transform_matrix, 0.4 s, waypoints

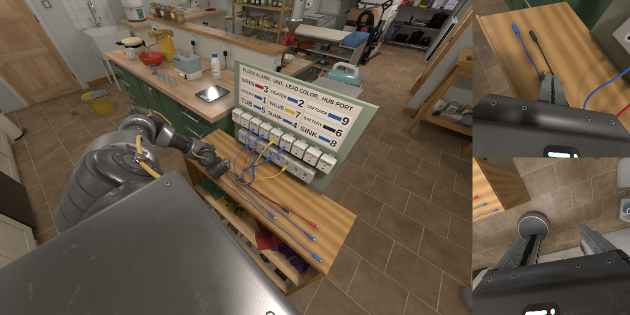R 392 -383 442, 0 0 -100, 0 -100 0, 110. L 447 579 47, 44 60 -67, 81 -58 1, 3. Base. Head 48 47. Camera 104 59 745, 46 51 -73, 74 -67 0
right matrix: 1.000 -0.001 0.000 0.392 -0.001 -1.000 0.000 -0.383 0.000 0.000 -1.000 0.442; gripper: 0.110
left matrix: 0.379 0.815 0.439 0.447 0.547 -0.580 0.604 0.579 0.746 0.011 -0.666 0.047; gripper: 0.003
base: 0.000 0.000 0.000
head: 0.838 0.821

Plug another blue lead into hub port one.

right matrix: 1.000 -0.001 0.000 0.392 -0.001 -1.000 0.000 -0.383 0.000 0.000 -1.000 0.443
left matrix: 0.330 0.857 0.395 0.453 0.551 -0.515 0.657 0.583 0.767 0.001 -0.642 0.033; gripper: 0.033
head: 0.835 0.821
